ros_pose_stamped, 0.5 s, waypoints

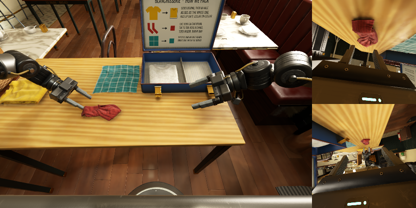R 475 -148 167, 6 85 -53, -100 7 0, 100. L 518 334 71, -23 -78 -58, 96 -28 0, 53. Base. Head 0 52. Camera 124 1 559, 61 0 -79, 0 -100 0
right_pose: {position: {x: 0.4751, y: -0.1482, z: 0.1670}, orientation: {x: -0.597, y: 0.639, z: 0.330, w: 0.356}}
right_gripper: {position: 0.1002}
left_pose: {position: {x: 0.5178, y: 0.3341, z: 0.0705}, orientation: {x: 0.712, y: 0.532, z: -0.367, w: 0.273}}
left_gripper: {position: 0.0533}
base: {forward: 0.0000, left: 0.0000, turn_left: 0.000}
head: {pan: 0.001, tilt: 0.909}

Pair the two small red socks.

right_pose: {position: {x: 0.4757, y: -0.1487, z: 0.1666}, orientation: {x: -0.597, y: 0.639, z: 0.330, w: 0.356}}
left_pose: {position: {x: 0.5064, y: 0.3565, z: 0.0615}, orientation: {x: 0.668, y: 0.643, z: -0.273, w: 0.257}}
